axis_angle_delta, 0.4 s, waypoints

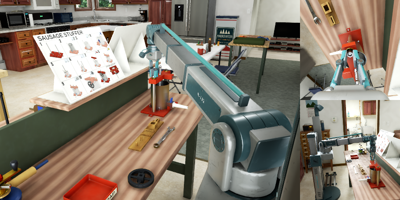R 591 -617 237, 0 0 -100, 97 -24 0, 16. Base. Camera 48 573 603, 40 -84 -37, -90 -43 0

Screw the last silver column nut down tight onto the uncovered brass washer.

position: 0.0 0.0 0.1; rotation: 0.00 0.00 -1.00 58.4; gripper: 0.9
